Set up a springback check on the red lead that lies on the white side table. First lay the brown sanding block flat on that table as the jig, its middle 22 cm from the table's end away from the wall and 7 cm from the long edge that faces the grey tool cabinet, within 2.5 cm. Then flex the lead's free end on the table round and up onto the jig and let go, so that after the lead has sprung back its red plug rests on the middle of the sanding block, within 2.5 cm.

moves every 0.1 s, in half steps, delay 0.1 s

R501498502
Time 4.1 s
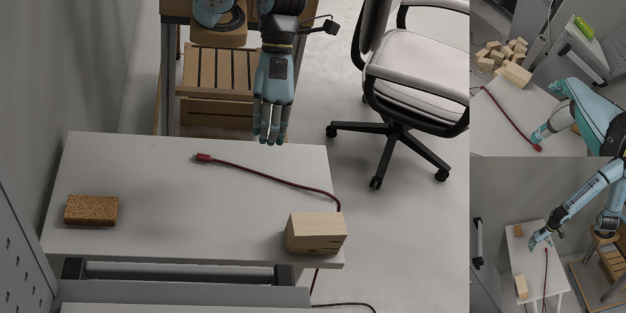C552 R536680417500600500501500400096t515488623i521606624m504606625r487607622l472604602e519579525

R492502500t500503501i500497501m500496500r500496500l500497501
R478506495t500507501i500493501m500493500r500493500l500495503
R458514490t500510501i500490501m500490500r500490500l500493504
R442520484t500506500i500495500m500495500r500495500
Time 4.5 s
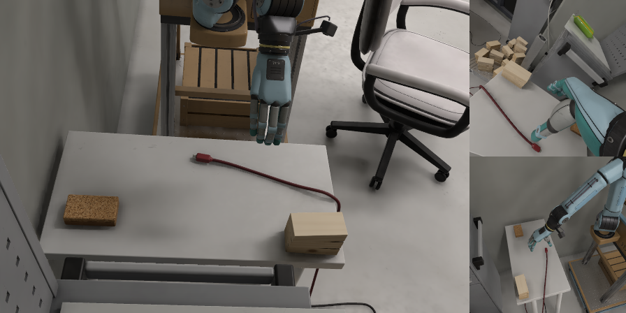C552 R533681416500600500501500400089t515495624i521598626m504599625r488599622l472600605e519579524

R424526479t500504500i500496500m500495500r500495500l500499501
R408532475t500504501m500498500l500498501e491506457
R395536472t500510501i500495501m500497500r500498500e486510448
R393538471t500501500i500501500m500499500e483512443
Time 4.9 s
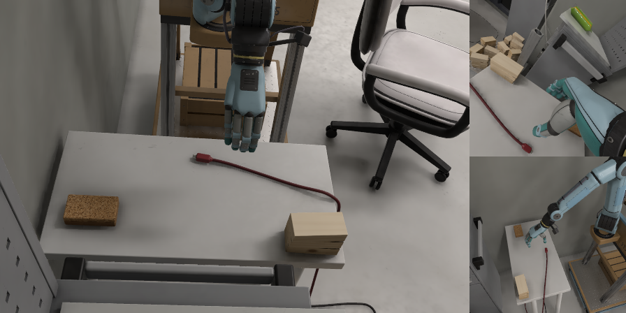C552 R520686413500600500501500400080t515500625i521594626m504595625r488595622l472596607e518579520

R391540471t500503500i500499500m500499500e475514438
R391540471t500495499i500501499e467514436
R388540470e458518435
R387540470i500501500e449520433
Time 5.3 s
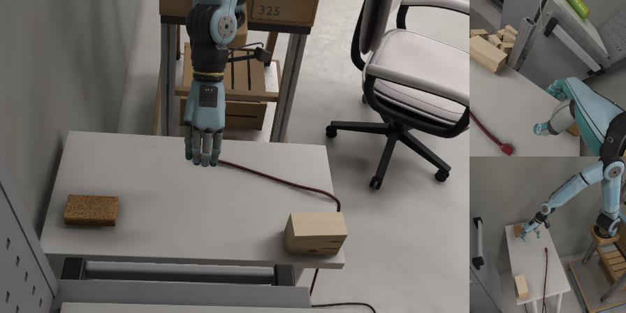C552 R502693407500600501501501400077t515502625i521593625m504594625r488595622l472595607e514582509

R384540469e445524432
R384542469e445528432
R384542469e444532430
R384544469e445536432
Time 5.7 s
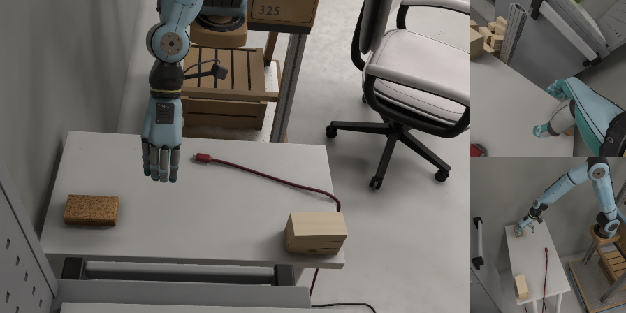C552 R482701402500600501501501400080t515499624i521594626m504594625r488595622l472595607e506586497

R384544469e443540432
R386546468e441546433
R391548471e441548435
R398552473
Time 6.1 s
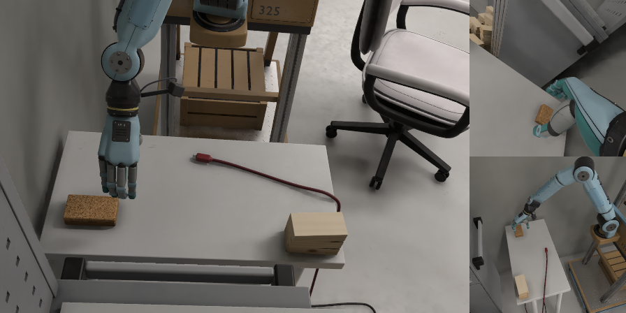C552 R462709396500600501501501400080t515499624i521594626m504594625r488595622l472595607e496593485

R411552476
R429546482
R444538486
R461528492
